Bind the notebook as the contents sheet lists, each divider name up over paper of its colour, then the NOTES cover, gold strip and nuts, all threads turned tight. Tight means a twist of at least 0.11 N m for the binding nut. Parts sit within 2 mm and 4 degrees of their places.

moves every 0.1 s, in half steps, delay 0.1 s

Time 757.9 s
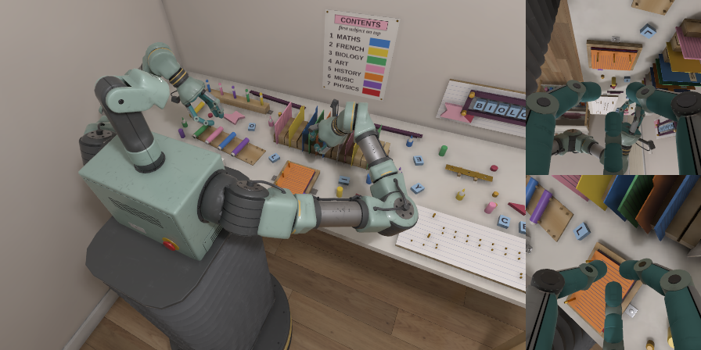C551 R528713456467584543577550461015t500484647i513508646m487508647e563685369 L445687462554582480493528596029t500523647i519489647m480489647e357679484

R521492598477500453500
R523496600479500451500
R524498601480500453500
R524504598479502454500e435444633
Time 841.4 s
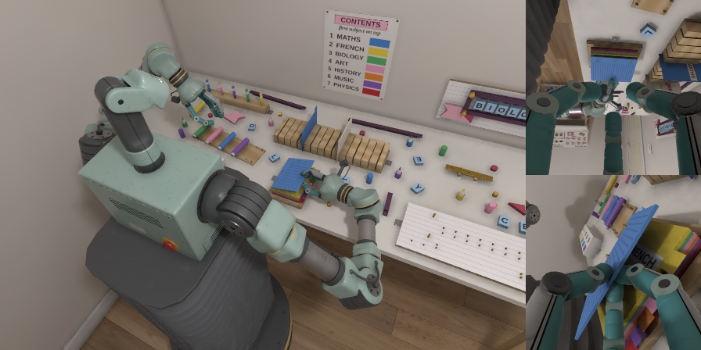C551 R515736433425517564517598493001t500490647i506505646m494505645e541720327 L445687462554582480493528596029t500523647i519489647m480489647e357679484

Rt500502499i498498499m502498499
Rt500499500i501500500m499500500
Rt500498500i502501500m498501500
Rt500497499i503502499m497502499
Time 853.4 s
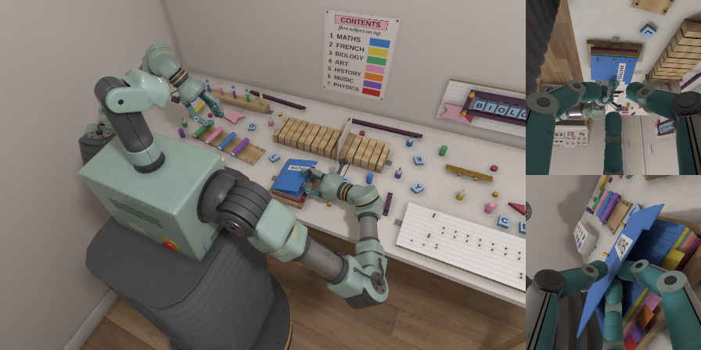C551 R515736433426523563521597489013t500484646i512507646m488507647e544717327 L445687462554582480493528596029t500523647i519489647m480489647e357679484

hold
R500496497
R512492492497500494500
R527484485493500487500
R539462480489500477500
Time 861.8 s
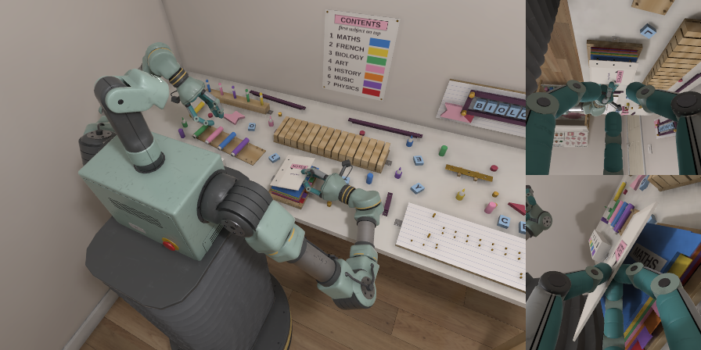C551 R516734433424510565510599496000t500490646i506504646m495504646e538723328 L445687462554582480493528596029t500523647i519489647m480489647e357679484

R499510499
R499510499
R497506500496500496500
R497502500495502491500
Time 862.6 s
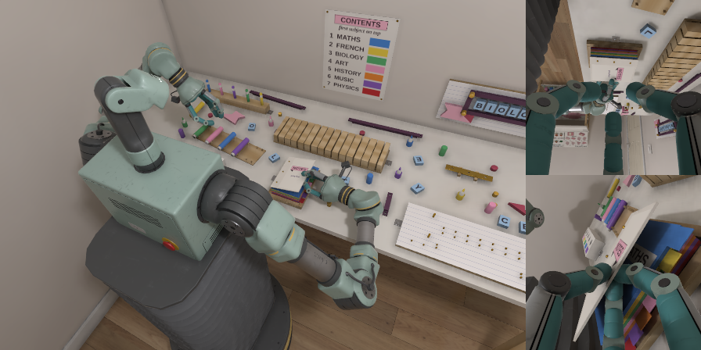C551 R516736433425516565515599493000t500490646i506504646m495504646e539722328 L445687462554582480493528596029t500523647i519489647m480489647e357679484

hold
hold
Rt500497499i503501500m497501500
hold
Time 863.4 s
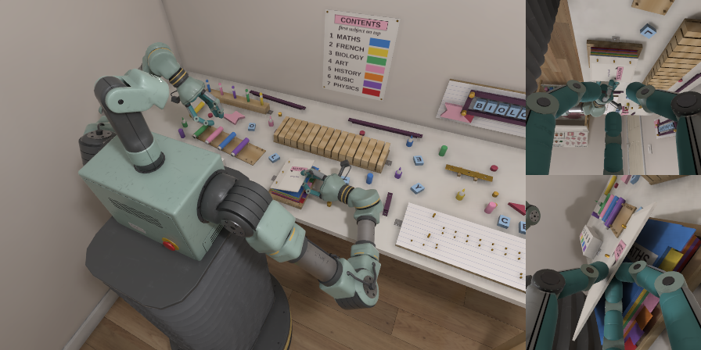C551 R516736433425517564517598493009t500484646i510506646m491506646e539722328 L445687462554582480493528596029t500523647i519489647m480489647e357679484

Rt500496499
Rt500496499m499501500
Rt500495500
Rt500494501
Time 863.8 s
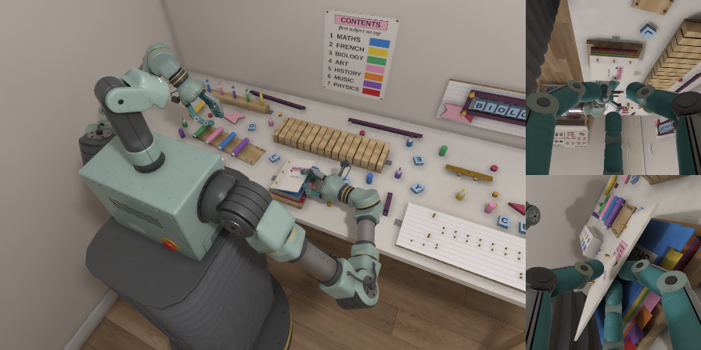C551 R516736433425517564517598493015t500479645i512507647m488507647e539722328 L445687462554582480493528596029t500523647i519489647m480489647e357679484

Rt500493501
Rt500493501
Rt500494501
Rt500494501
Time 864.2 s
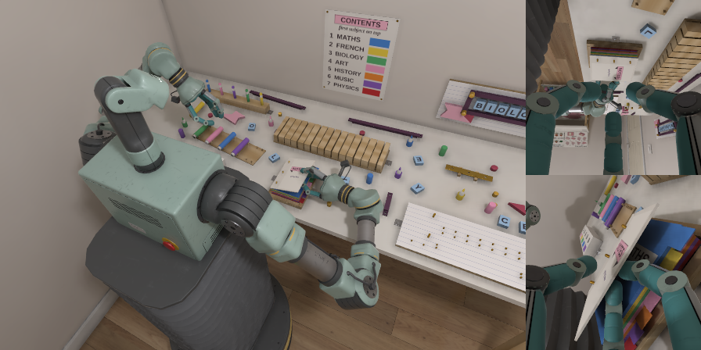C551 R516736433425517564517598493021t500471646i512507647m489507646e539722328 L445687462554582480493528596029t500523647i519489647m480489647e357679484

R500496497t500494500 L494498500
R512492492497500494500t500494500 L480502505503500506500
R527484485495500489500t500495500e520478492 L461508514504502513500
R537464478491500479500 L433516525509504524500
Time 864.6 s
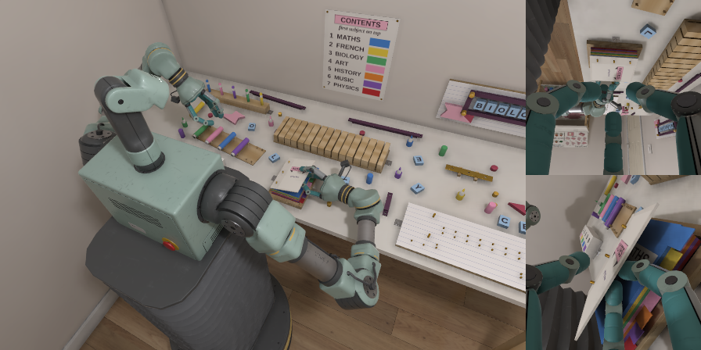C551 R517736433426518564518598492026t500464647i512507647m489507646e540720327 L443687463553582480493528596029t500523647i519489647m480489647e355678484

R540440478485500470500 L410524536515506533500
R534418481481500463500 L390530544519506540500
R526402487477498458500 L380534548520506544500
R513402490474496458500t500499500 L374536550520506547500
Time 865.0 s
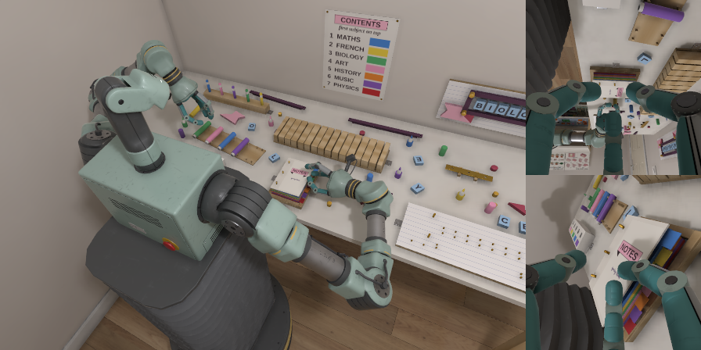C551 R523728430430534562532593485027t500462647i512507647m489507646e549709324 L430692468538591485491519598029t500523647i519489647m480489647e345671482

R504406496471496458500 L373538552518506549500
R500414497470496460500 L380536550519506546500
R499418499470496460500 L390532546517506542500
R499430499470496460500 L410524536515504533500
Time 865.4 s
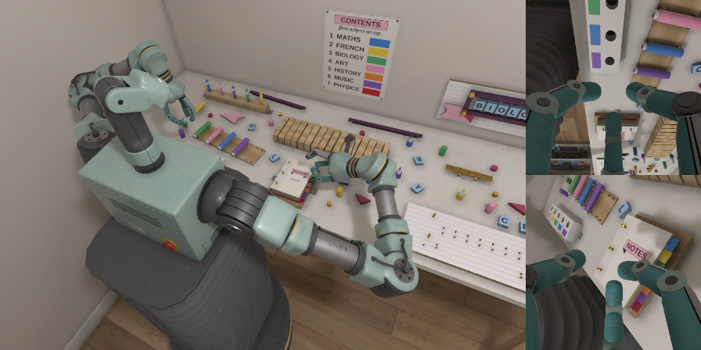C551 R524715429438558553552581473028t500461647i512507647m489507646e560693329 L411698477514599494491507599029t500523647i519489647m480489647e336663478

R497444500470496460500 L433518525511504526500
R497466500470496460500 L459510514
R497484500470494460500
R499498501469494458500
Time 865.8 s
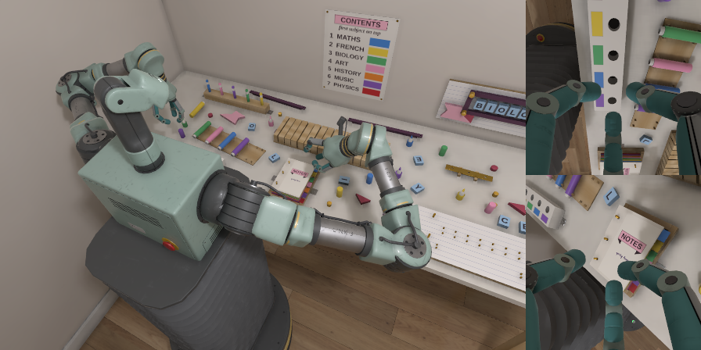C551 R524708429451577541568563462028t500461647i512507647m489507646e565685341 L400701481501600499493501600029t500523647i519489647m480489647e332660476

R499504501469494458500
R496506501469494458500
R496508501470496460500
R496508501470496460500
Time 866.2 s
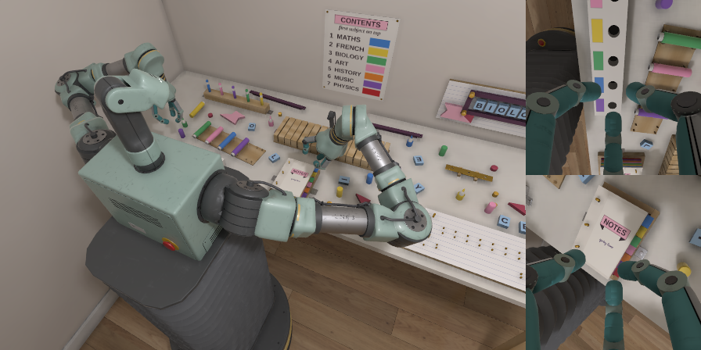C551 R524709429468591525580540456028t500461647i512507647m489507646e566680354 L400701482500600500493500600029t500523647i519489647m480489647e332660476

R496510501470496460500
R496508501471494461500
R496508501474494464500
R497506500478496471500
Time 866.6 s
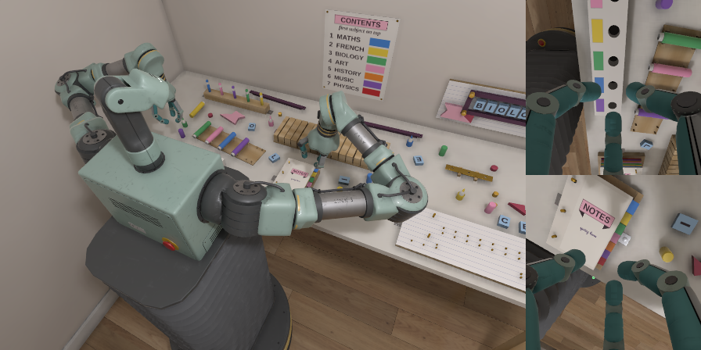C551 R524711429488599509587515454028t500461647i512507647m489507646e566674367 L400701482500600500493500600029t500523647i519489647m480489647e332660476

R499504499484498477500
hold
hold
hold
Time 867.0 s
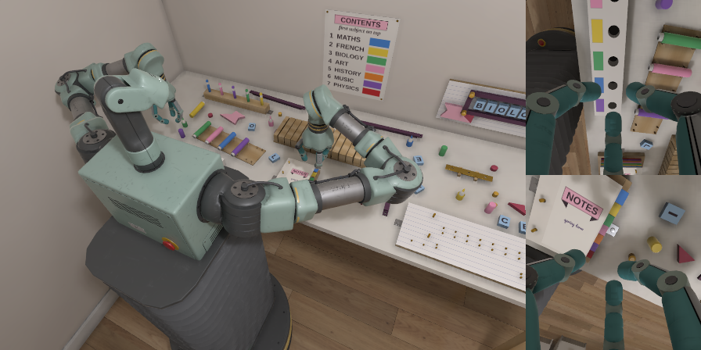C551 R524712429499600501589501454028t500461647i512507647m489507646e565670373 L400701482500600500493500600029t500523647i519489647m480489647e332660476

hold
R499498499
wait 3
B499498503
B497491511
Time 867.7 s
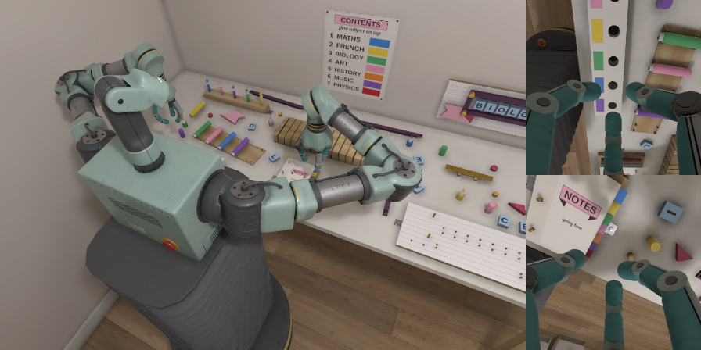C551 R524712429500600500589500454028t500461647i512507647m489507646e565670374 L400701482500600500493500600029t500523647i519489647m480489647e332660475

B495480522
B493469534
B490459545
B488450555
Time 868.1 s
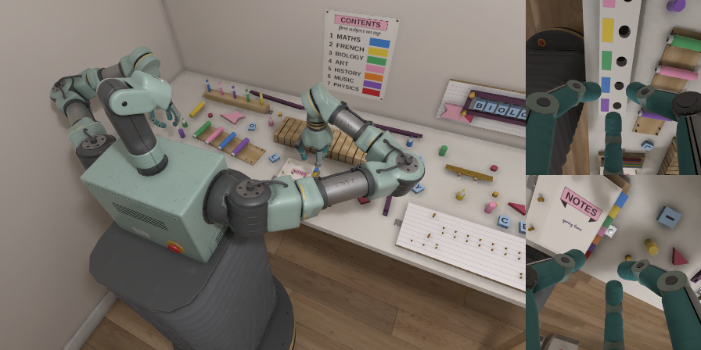C551 R526712430500600500592500461028t500461647i512507647m489507646e573670378 L398701474501600499486501599029t500523647i519489647m480489647e332660460

L503496494 B487443564
B487438570
B487434575
B486432577
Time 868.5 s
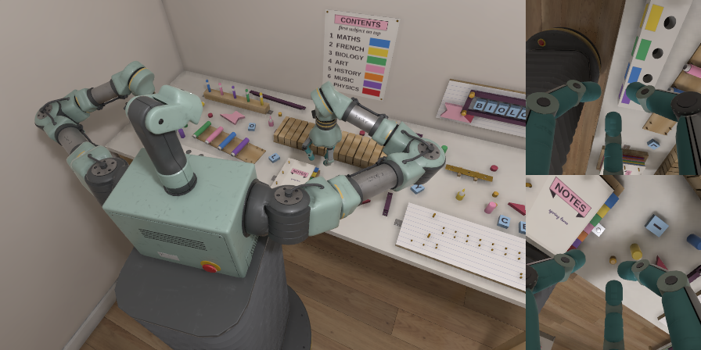C551 R532712432500600500598500479028t500461647i512507647m489507646e588670392 L398701451501600500468500595029t500523647i519489647m480489647e335660424

B486431578
B486432576
B487435572
B487440567
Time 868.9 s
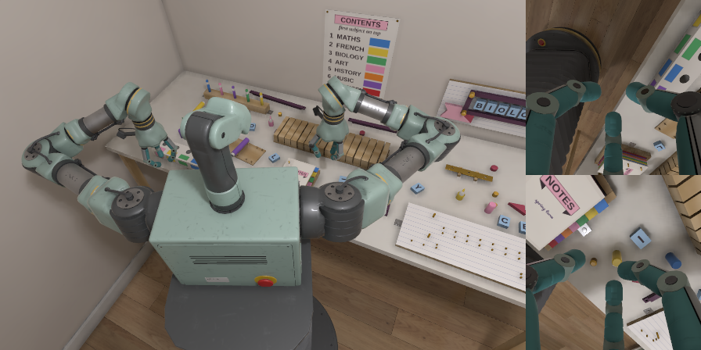C551 R538712437500600500600500501028t500461647i512507647m489507646e601670410 L403701426501600500447500585029t500523647i519489647m480489647e348660385

B488447560
B490455551
B492465540
B493475529
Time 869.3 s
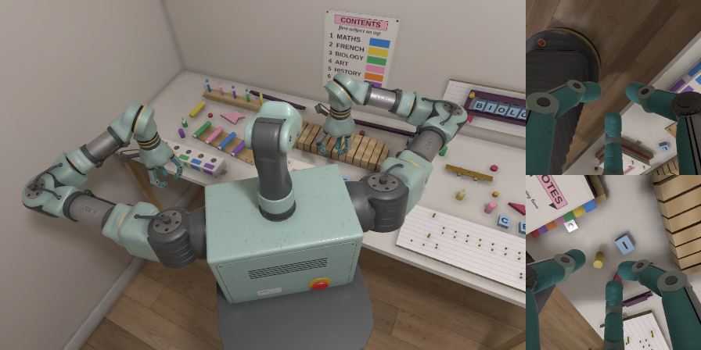C551 R542712442499600500599500517028t500461647i512507647m489507646e607670424 L411701409500600500434500575029t500523647i519489647m480489647e361660361

B496485517
hold
hold
hold
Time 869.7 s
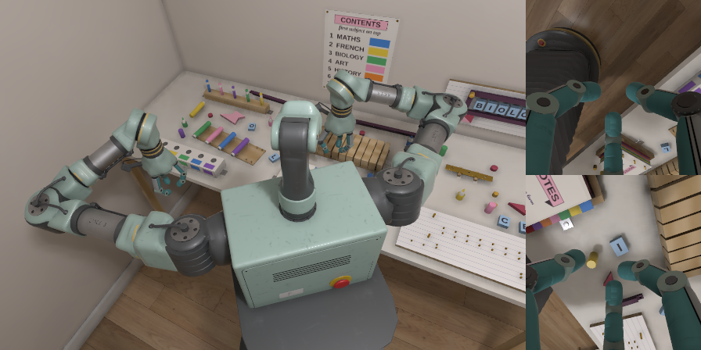C551 R543712443500600500598500521028t500461647i512507647m489507646e608670427 L413701404500600500431500572029t500523647i519489647m480489647e364660356

hold
hold
hold
hold
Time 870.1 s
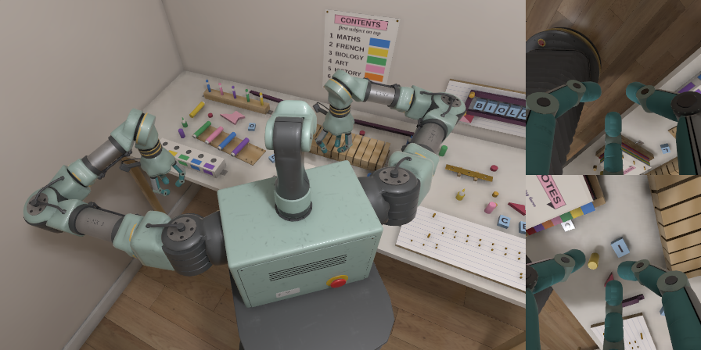C551 R542712443500600500598500521028t500461647i512507647m489507646e609670426 L412701404501600500431500573029t500523647i519489647m480489647e364660357

hold
hold
R513500496500508500500
R528502495501516501500
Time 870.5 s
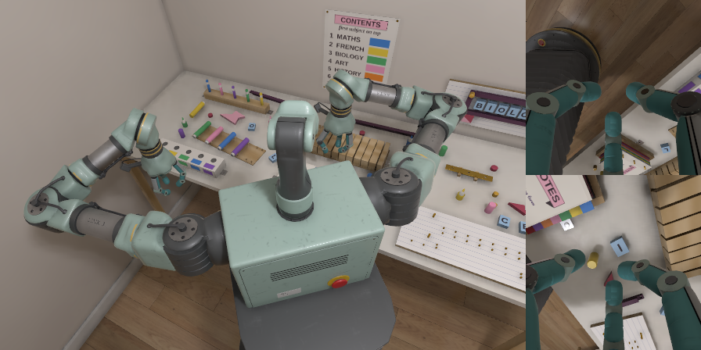C551 R542712443500600500598500521028t500461647i512507647m489507646e609670426 L413701404501600500431500572029t500523647i519489647m480489647e364660357

R553508494501530501500
R569512495501538501500
R585514494500548500500
R592516493500552500500
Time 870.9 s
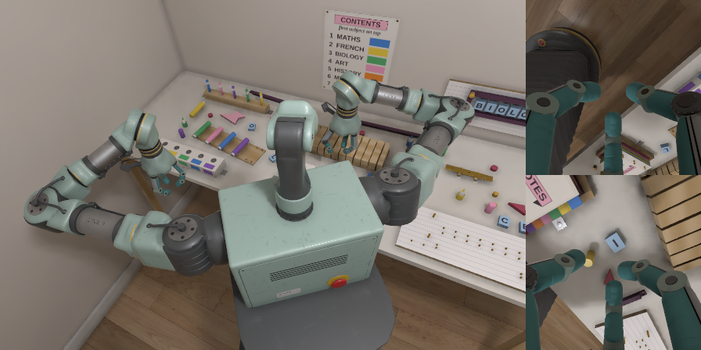C551 R550714442499600501600501507028t500461647i512507647m489507646e617671420 L413701404501600500431500572029t500523647i519489647m480489647e364660357

R595516493500554500500
R595518493500554500500
R595516493500554500500
R596516491499554499500
